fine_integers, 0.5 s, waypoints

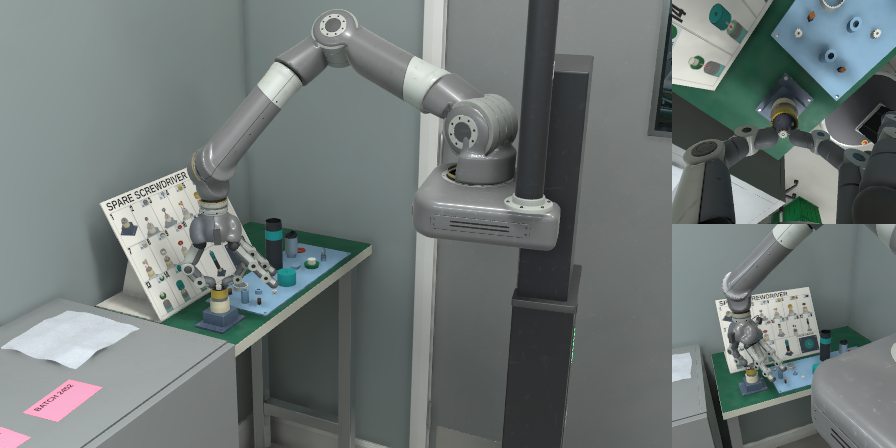R 609 98 92, -1 -1 -100, -88 -48 1, 12, tips 0 -19 158, 30 123 158, 0 17 160, -30 119 162. Base. Camera -199 1776 899, 29 -90 -34, -95 -30 0
60876,9801,9158,26910,-15983,-134,1246,0,-1921,15776,3034,12321,15831,0,1656,16001,-3034,11930,16182,0,0,0

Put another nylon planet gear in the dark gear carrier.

60700,9223,10849,27317,-15268,-130,1256,0,-1944,15790,3034,12498,15670,0,1614,15999,-3034,12430,15782,-8,0,0
